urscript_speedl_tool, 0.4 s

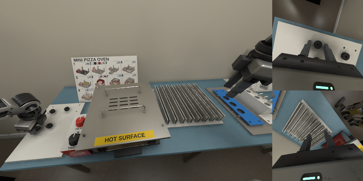R 337 214 245, -1 100 9, -46 7 -89, 43. L -522 463 223, -43 90 -5, -12 0 99, 43. Base. Head -8 42. Camera 1346, 0 67 74, 100 0 0

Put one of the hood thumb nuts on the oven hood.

speedl(in_tool([0.000, 0.000, 0.000, 0.00, 0.00, 0.00]), a=5) # right
rq_move(155) # right
speedl(in_tool([0.003, 0.000, -0.006, 0.00, 0.00, 0.00]), a=5) # left
rq_move(254) # left
set_base([0.000, 0.000, 0.000])
set_head([0.00, 0.00])
